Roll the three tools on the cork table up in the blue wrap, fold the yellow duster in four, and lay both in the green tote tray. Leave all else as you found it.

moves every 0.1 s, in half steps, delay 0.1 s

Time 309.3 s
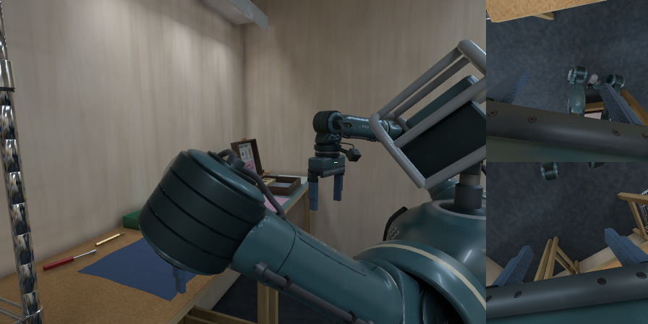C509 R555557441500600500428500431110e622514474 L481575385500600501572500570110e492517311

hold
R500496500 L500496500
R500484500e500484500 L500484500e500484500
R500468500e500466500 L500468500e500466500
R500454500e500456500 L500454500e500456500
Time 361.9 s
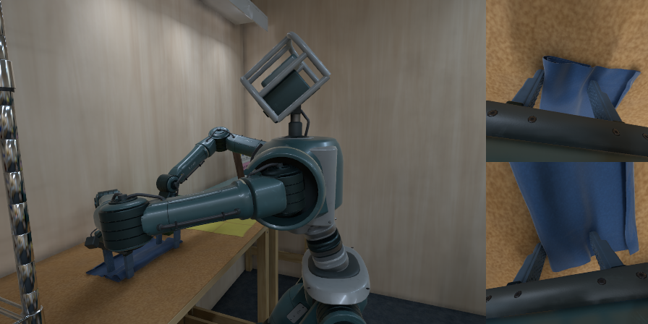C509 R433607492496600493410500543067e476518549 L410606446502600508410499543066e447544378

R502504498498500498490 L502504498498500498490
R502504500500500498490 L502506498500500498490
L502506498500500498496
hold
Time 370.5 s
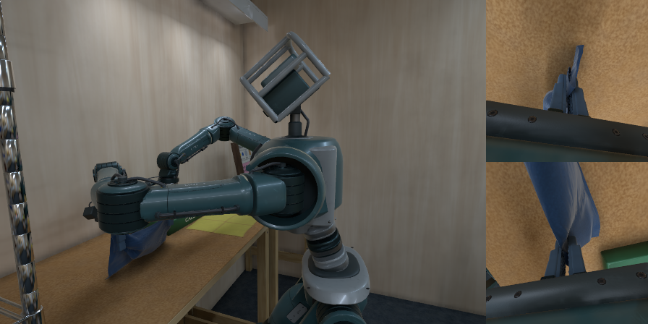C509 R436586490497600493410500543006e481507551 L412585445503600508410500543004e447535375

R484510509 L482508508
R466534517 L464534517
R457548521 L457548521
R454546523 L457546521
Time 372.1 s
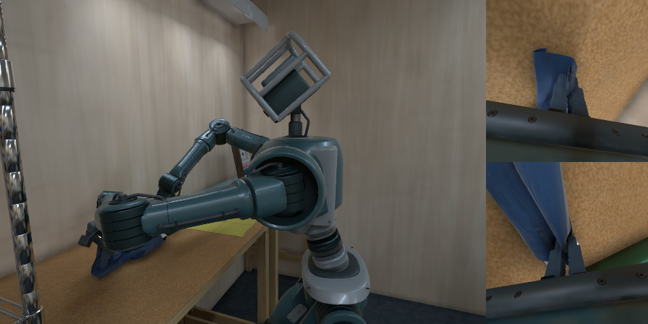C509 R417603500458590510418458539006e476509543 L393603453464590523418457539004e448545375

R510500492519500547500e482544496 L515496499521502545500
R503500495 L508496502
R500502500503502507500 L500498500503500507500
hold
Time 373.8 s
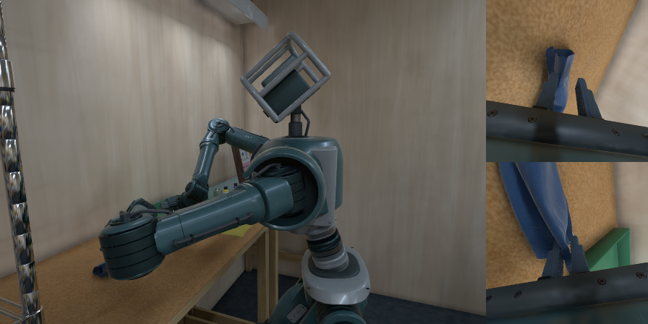C509 R425595495434572520434432532016e475510542 L402594450441573535435431533032e456547360

R504474511482502451539 L500472500477498456523
R497472514479502444500 L493474503474498447500
R495472515479502444537 L491472504475498446522
R497472516479500444500 L493470505475500446500
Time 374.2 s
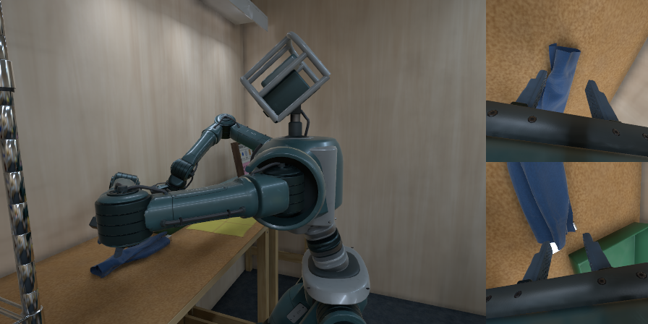C509 R426588498463592510417462540052e481505550 L401588450468592520417462540064e451538368

R499472516479500446523 L493470505474500449511
R500478510482500459500 L495476503481498463500
R501488504489500475500 L498486502489498477500
R500494500
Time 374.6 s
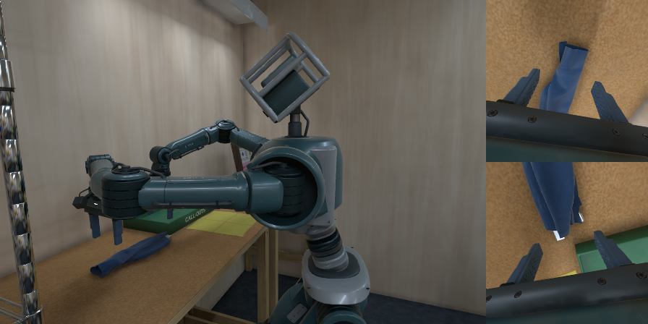C509 R425583501496600496410498543080e481510553 L400582451499600505410497543080e445532386

R500498500 L498498500
L498500500500500500500
hold
hold
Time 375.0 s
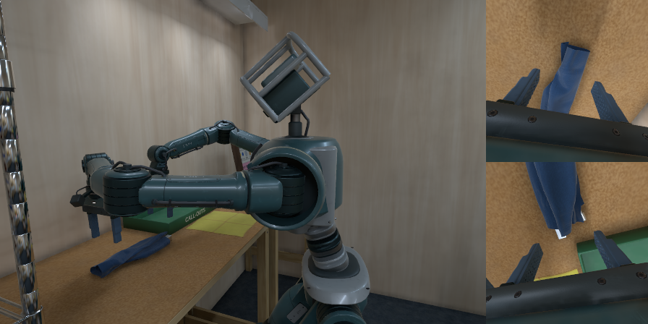C509 R425582501498600496410500543080e480511553 L400582451502600504410500543080e444532389

R496510501500532498492 L509520488498500502487
R493520503500566498483 L518538475498500502474
R491526502500580498500 L521546470498500502500
R491524502500580498485e492494482 L520544472498500502471
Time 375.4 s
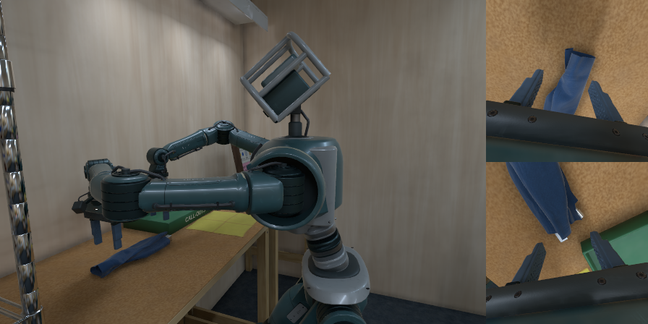C509 R424585501498600497423501563069e480511552 L402586448501600503410500543070e445533385

R491524502500580498500 L520544474496500501500
R491522502500580498491 L518544475496498501488
R491522502500580498500 L512540482
R491522502500580498492 L506534491
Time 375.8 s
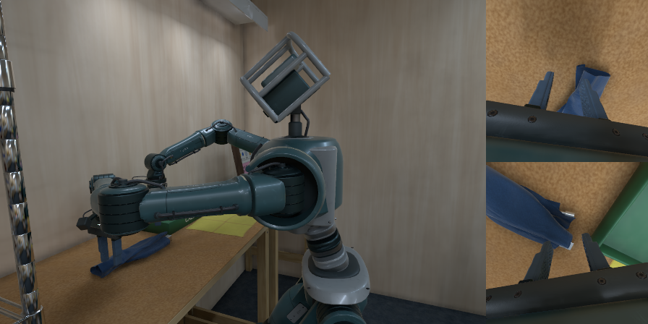C509 R422590502499600499479501598045e478511549 L406596442500600500410500543040e446537379

R493524503502580498500 L503532497
R493526503502574498500 L500532500
R496530501500550498500 L493526503
R496536501500524500500 L489518506
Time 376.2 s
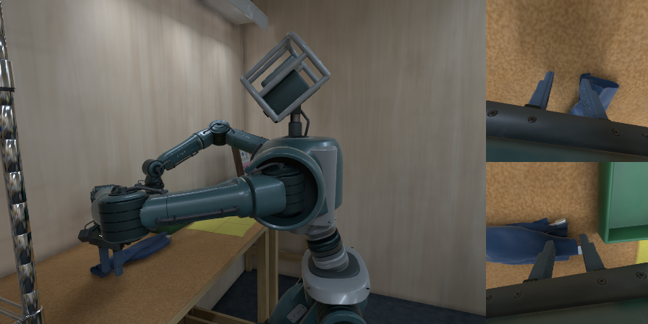C509 R421595502500600500529500596037e476511545 L407603441500600500410500543040e447541378

R498540502500508500500e491530502 L484508507
R500540500500502500500e493532505 L482504508
R500532500 L482504508e494498519
R500522500 L484504507e494494517
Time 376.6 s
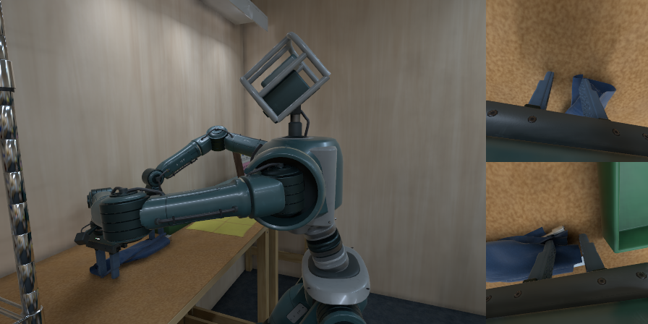C509 R420604502500600500540500592037e474517545 L403605443500600500410500543040e446542381

L491502504
hold
R500500500
hold
hold
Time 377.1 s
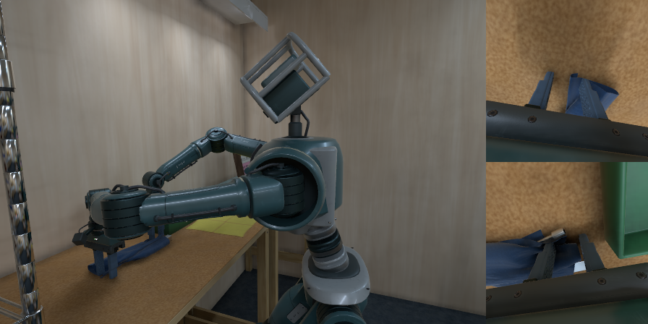C509 R420606502500600500540500592037e474518545 L401606444500600500410500543040e445541383

R500508500 L500506500
R502512500 L500510500
R502510500 L500510500
R500508500500500498489 L498510500500500500490
R498508498 L496508501
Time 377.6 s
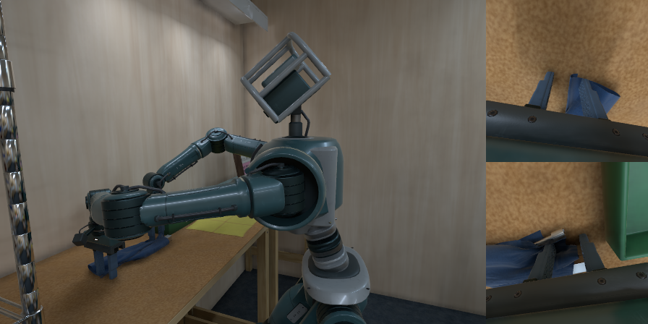C509 R420607502499600500540500592037e473519545 L401606444499600500410499543040e445542383

R499508496500500498484 L493508503498500498481
R499508496 L493508503
R499508496502500498491 L493508503498500498488
R497508493 L491508502
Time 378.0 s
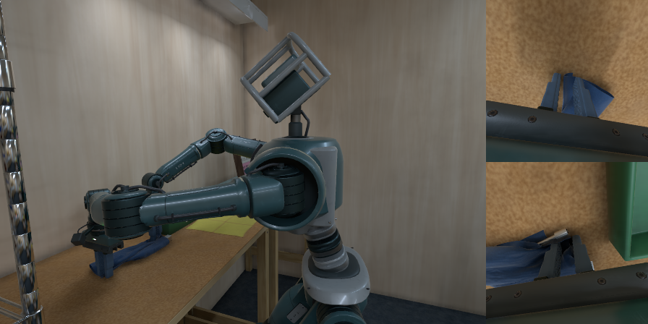C509 R420607501500600499540501592019e473520544 L400606444499600500410499543020e445542385

R497508493502500498495 L491508502500500498494
R498508491500500500495 L491510502500500498495
R497508493 L491510502
R497508493 L493510503498500500500
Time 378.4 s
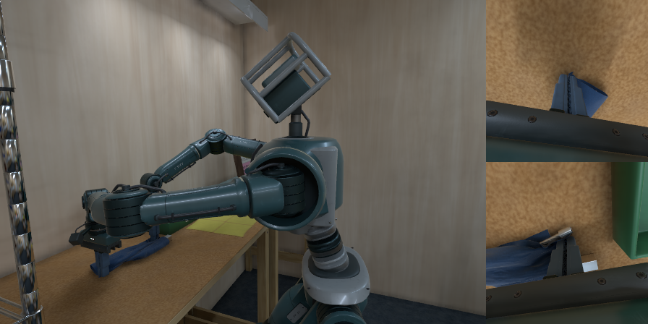C509 R419607500500600500540500592003e472520542 L398606445500600501410499543002e445542386

R499508496
hold
hold
R503488497 L503490497
